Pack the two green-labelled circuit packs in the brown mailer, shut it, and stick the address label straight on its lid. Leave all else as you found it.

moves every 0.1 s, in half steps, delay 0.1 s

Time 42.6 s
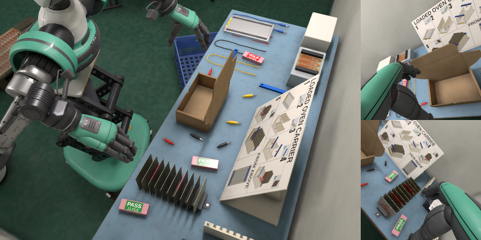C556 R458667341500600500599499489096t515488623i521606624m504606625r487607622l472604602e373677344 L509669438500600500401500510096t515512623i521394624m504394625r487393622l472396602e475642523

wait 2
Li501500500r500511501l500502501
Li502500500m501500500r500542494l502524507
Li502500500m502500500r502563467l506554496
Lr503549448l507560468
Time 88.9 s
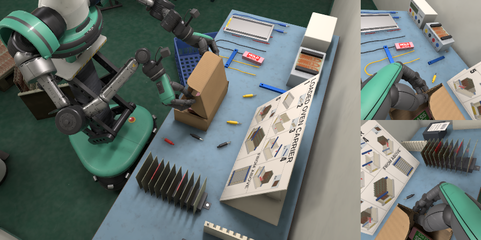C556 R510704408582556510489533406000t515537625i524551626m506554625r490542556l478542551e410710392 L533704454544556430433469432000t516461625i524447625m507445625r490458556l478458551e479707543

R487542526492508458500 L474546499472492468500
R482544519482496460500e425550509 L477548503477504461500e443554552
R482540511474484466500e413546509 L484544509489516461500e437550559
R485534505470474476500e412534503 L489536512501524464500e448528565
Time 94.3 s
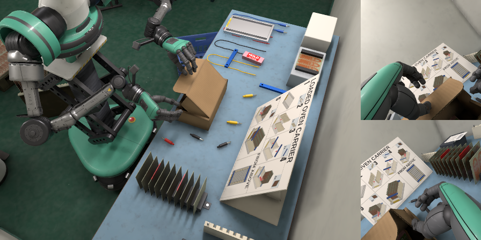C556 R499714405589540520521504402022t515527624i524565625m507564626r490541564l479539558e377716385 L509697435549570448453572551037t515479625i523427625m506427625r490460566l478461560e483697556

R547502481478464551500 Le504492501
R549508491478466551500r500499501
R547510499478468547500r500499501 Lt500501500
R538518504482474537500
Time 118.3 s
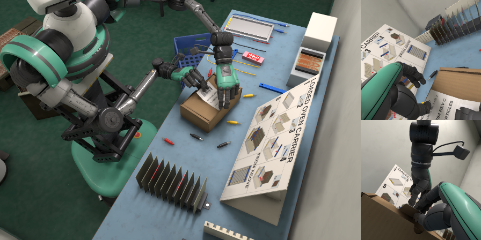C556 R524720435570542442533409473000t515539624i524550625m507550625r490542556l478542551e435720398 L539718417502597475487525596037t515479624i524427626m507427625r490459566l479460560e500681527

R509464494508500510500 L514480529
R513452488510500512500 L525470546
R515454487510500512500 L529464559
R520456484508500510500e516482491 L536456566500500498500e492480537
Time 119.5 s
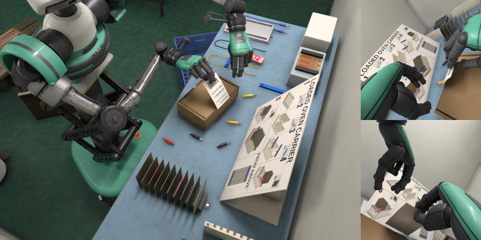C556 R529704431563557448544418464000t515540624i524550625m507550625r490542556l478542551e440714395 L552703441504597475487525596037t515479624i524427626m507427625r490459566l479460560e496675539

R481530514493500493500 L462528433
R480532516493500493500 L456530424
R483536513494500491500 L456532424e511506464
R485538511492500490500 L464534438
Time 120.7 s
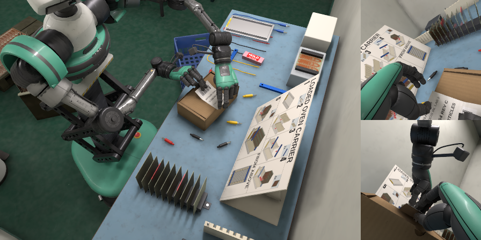C556 R522720436570542442533409473000t515540624i524550625m507550625r490542556l478542551e435720398 L539718417504597475487525596037t515479624i524427626m507427625r490459566l479460560e500680528

hold
L507498518500494500500
L516498540500488500500
L523498560500482500500
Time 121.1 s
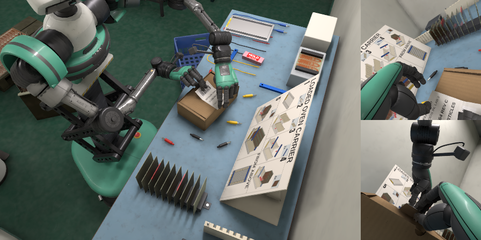C556 R523720436570542442533409473000t515540624i524550625m507550625r490542556l478542551e435720398 L539718418504597475486525596037t515479624i524427626m507427625r490459566l479460560e499680529

L527498571500478500500
L528500573500476500500e478486559
L525504568500478500500e477486554
L517514548500486500500
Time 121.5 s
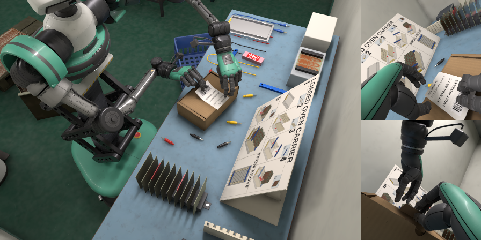C556 R523720436570542442533409473000t515540624i524550625m507550625r490542556l478542551e435720398 L545718433508597476471525592037t515479624i524427626m507427625r490459566l479460560e495678540

R500496500 L511526527500494500500
R503484496503500505500e507492493 L506528511
R507470493507500507500 L503522507
R510462490508500510500 L501522504
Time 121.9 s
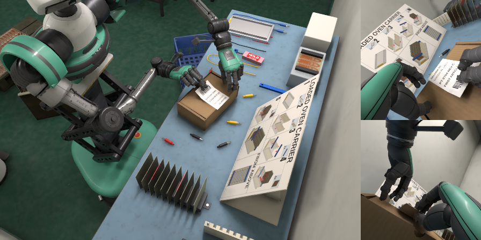C556 R523718436570543443534410473000t515540624i524550625m507550625r490542556l478542551e436719397 L547721440510597476465526590036t516478624i524427626m507427625r490459566l479460560e493678545

R515462489508500512500 Lt498503501
R517462487508500512500 L502520498t497505501
R522464484508500510500 Lt497507501
R524466482507500507500 Lt497508502
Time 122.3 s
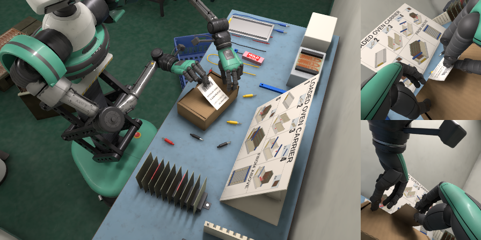C556 R525711434566552446540415468000t515539624i524550625m507550625r490542556l478542551e438717396 L547721441510597476465526590033t517474623i524427626m507427625r490459566l479460560e493679546

R522468484505500505500e516482493 Lt496509502
R509466494504500503500e520474490 Lt496509502
R495464503e523470488 L502520498500500500500t496510501
R490470508e520474492 Lt495511501
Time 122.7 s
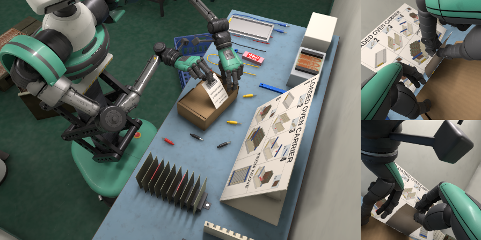C556 R528703431564557448544418464000t515539624i524550625m507550625r490542556l478542551e441713394 L547721440509597476465526590033t517475624i524427626m507427625r490459566l479460560e493679546

R493478507e515480495 Lt495511501
R499488504e508488500 Lt495511501
Lt495512501
hold
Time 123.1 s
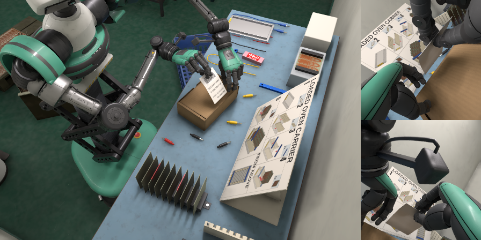C556 R526698433564557448544418464000t515539624i524550625m507550625r490542556l478542551e444709393 L547721440509597476465526590034t516476624i524427626m507427625r490459566l479460560e493679545

Lt494513501
hold
Lt494514501
R504502499
R506504499 L502522502t494515501
hold
Lt494515501
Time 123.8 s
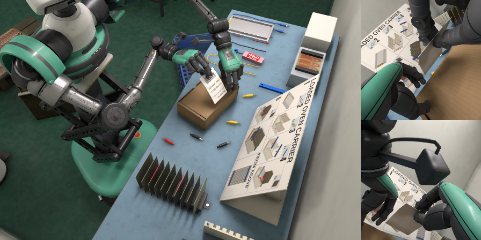C556 R526698432564557448544418464000t515539624i524550625m507550625r490542556l478542551e444709393 L547721440510597476465526590035t516477624i524427626m507427625r490459566l479460560e493679545

R504500501 Lt494516501
hold
R504506503
R503520507500502502500e506490499 Lt494517501
R503528507e510486500
R504524503e504494499
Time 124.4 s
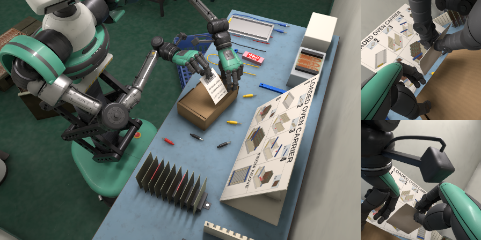C556 R526700433563557448544418464000t515539624i524550625m507550625r490542556l478542551e444708393 L547721440510597476465526590036t515477624i524427626m507427625r490459566l479460560e493678545

R501522504500500500500e498504502 Lt494517500
R494526507500500498500 Lt494518500
R489528512497500495500
R487530516495500495500 Lt494518500
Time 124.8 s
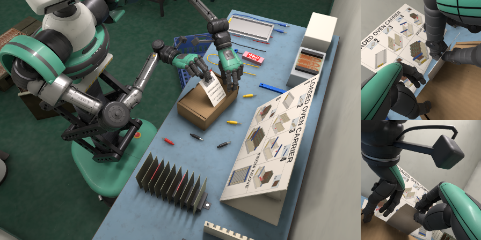C556 R525705434563556447543417464000t515539624i524550625m507550625r490542556l478542551e444708394 L547721440510597476465526590036t515478625i524427626m507427625r490459566l479460560e493678545

R486532518493500494500e487522514
R487536516493500493500e487522514 Lt494519500
R489538512493500493500e485520511
R492538511492500490500e481526514
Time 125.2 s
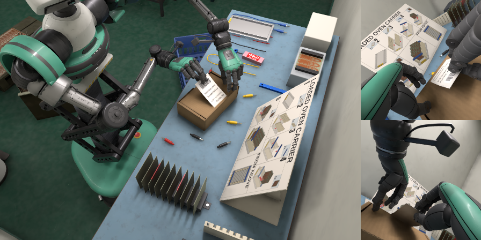C556 R522712437566551445539414467000t515539624i524550625m507550625r490542556l478542551e442712396 L547721440510597476465526590036t515478624i524427626m507427625r490459566l479460560e493678545

R492536509491500492500e478530516 L503516505
R494532507493500493500e481524514 L501500504
R499522506495500495500e488516510 L495486493500508500500
L482480468500518500500t496513499
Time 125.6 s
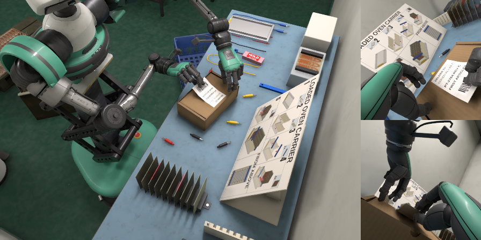C556 R520719439569544442533410472000t515539624i524550625m507550625r490542556l478542551e438717398 L547720440509597476465525590042t513484625i524427626m507427625r490459566l479460560e493678545

L471478443498526500500t502494500
L464480434498530500500t505486500
L464490436500526500500t505485500e520502451
L466500446500518500500e514500460
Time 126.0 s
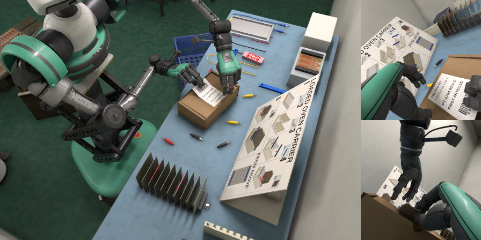C556 R520720439569542442532409473000t515539624i524550625m507550625r490542556l478542551e437718399 L542716430505597475480526595046t512488625i524427626m507427625r490459566l479460560e496679539

L471508460
L481508472
L487506483
hold
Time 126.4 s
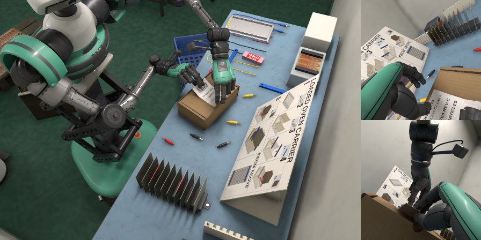C556 R520720439569542442532409473000t515539624i524550625m507550625r490542556l478542551e437718399 L536717421503597475488526596038t515480625i524427626m507427625r490459566l479460560e498680532

hold
L500500500500502500500
hold
L500500500500500500500
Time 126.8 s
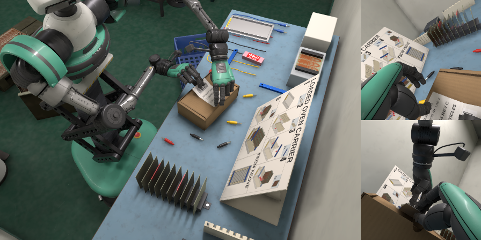C556 R520720439569542441532409473000t515539624i524550625m507550625r490542556l478542551e437718399 L536717420503597474488526596038t515480625i524427626m507427625r490459566l479460560e499680532

hold
R498500500
R496500499
hold
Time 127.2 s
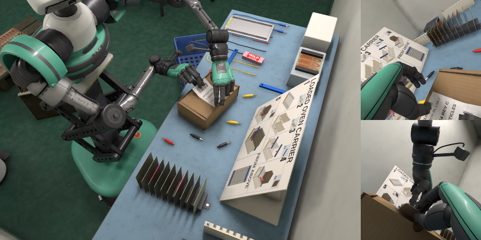C556 R520720439569542442532409473000t515539624i524550625m507550625r490542556l478542551e437718399 L536717420503597474488526596038t515480625i524427626m507427625r490459566l479460560e499680532

hold
R498498500 L500508500
L500516502
L498518502
